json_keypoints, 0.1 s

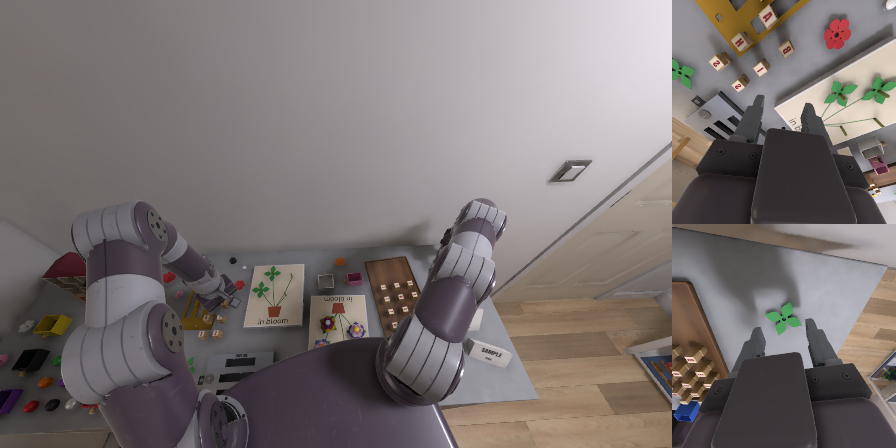R 387 -601 65, -1 2 -100, 8 -100 -2, 59. L 409 219 108, 1 -1 -100, 53 -85 1, 54. Base. Head -17 50. Camera 17 -25 876, 61 -19 -77, -30 -96 0
{"right": {"points": [387.9, -603.0, 184.7, 384.2, -561.7, 65.3, 390.3, -640.7, 64.1]}, "left": {"points": [408.0, 220.3, 228.3, 428.8, 187.9, 108.7, 389.8, 251.0, 107.8]}, "base": [0.0, 0.0, 0.000], "head": [-0.300, 0.869]}

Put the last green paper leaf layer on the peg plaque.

{"right": {"points": [387.0, -601.9, 176.6, 385.6, -561.8, 56.8, 388.2, -641.0, 56.4]}, "left": {"points": [376.6, 263.5, 229.9, 396.9, 231.6, 110.1, 357.9, 294.8, 109.7]}, "base": [0.1, 0.1, 0.000], "head": [-0.298, 0.869]}
